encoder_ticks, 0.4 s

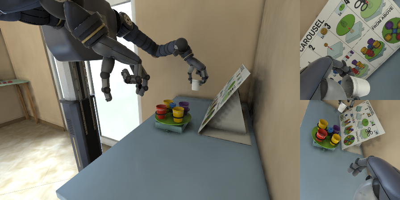R joints 61 76 -72 128 86 -50 -11, 406 -214 244, 0 0 -100, 50 87 0, 70, tips 15 4 124, 24 89 125, 6 89 125, -10 40 66, -21 39 60. L joints 22 62 -33 120 38 -72 35, 483 322 178, -5 15 -99, -99 12 6, 40, tips 15 -19 124, 24 -74 125, 6 -74 125, -10 -43 56, -22 -42 51. Torso joints 801. Base. Camera 634 -495 336, -46 83 -30, 88 47 -4
2747,2915,1233,3506,3025,1475,1918,70,15,4,124,24,89,125,6,89,125,-10,40,66,-21,39,60,2303,2757,1668,3411,2486,1223,2443,40,15,-19,124,24,-74,125,6,-74,125,-10,-43,56,-22,-42,51,801,0,0,2048

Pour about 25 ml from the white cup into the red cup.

2747,2915,1233,3506,3026,1475,1918,70,15,4,124,24,89,125,6,90,125,-10,40,66,-21,39,60,2331,2764,1684,3292,2468,1235,2416,24,15,-32,122,23,-69,124,6,-67,123,-10,-43,56,-22,-42,51,801,0,0,2048
